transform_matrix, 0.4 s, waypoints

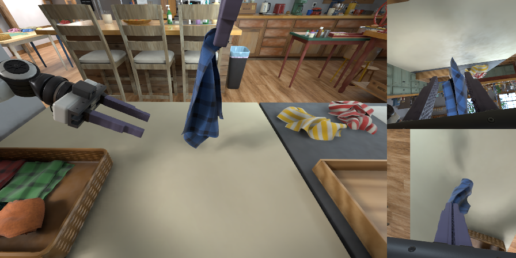R 471 -49 1123, 27 14 -95, -96 0 -28, 2. L 476 136 923, -1 -88 -47, 100 0 -1, 55. Base. Head 0 40. Camera 155 0 1173, 77 0 -64, 0 -100 0
right matrix: 0.034 -0.961 0.273 0.471 -0.990 0.005 0.141 -0.049 -0.137 -0.275 -0.952 1.123; gripper: 0.002
left matrix: -0.003 1.000 -0.007 0.476 0.470 -0.005 -0.882 0.136 -0.882 -0.006 -0.470 0.923; gripper: 0.055
base: 0.000 0.000 0.000
head: 0.000 0.697

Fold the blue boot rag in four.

right matrix: 0.036 -0.961 0.274 0.471 -0.990 0.004 0.144 -0.049 -0.139 -0.277 -0.951 1.123; gripper: 0.000
left matrix: -0.001 1.000 -0.006 0.476 0.477 -0.004 -0.879 0.136 -0.879 -0.003 -0.477 0.923
